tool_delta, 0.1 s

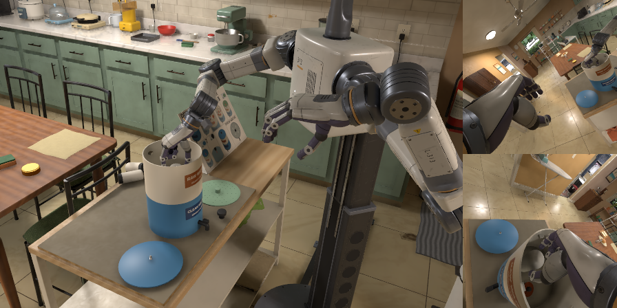R -165 688 1145, 2 100 -4, -95 1 -33, 36, tips 15 12 124, 15 81 125, 6 43 74, -10 40 63, -22 39 57. L 115 343 662, -37 91 18, 82 41 -40, 50, tips 15 -14 125, 21 -79 125, 4 -79 125, -13 -80 121, -27 -82 110. Base. Camera 1776, 1 49 87, 100 -3 0

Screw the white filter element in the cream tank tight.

R502499484500495487488t500512500i500488500m500500500r500500503l501500503 L500500500500500500499t500500500i500500500m500500500r500500500l500500500 B500500500
